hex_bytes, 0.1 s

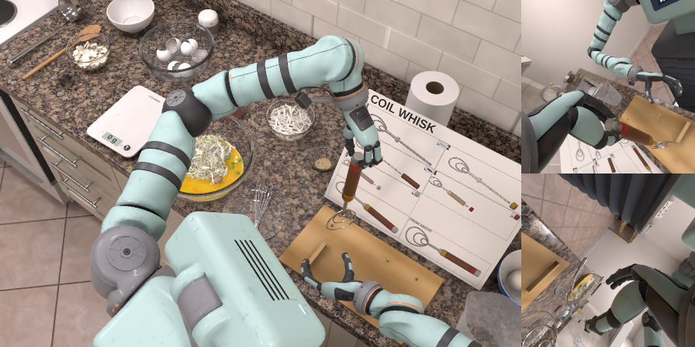R 110 1048 523, -15 26 95, -98 12 -19, 66, tips 12 0 105, 18 78 105, 4 79 105. L 165 863 650, -1 100 2, -62 -3 78, 19, tips 12 -24 104, 17 -55 105, 3 -55 105. Base. Camera 1197, -2 81 58, 100 2 0

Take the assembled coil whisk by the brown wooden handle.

69F8D3783754944D312D7800800800800800800800800800800800800800800800F44800800800800800800800800800800800800
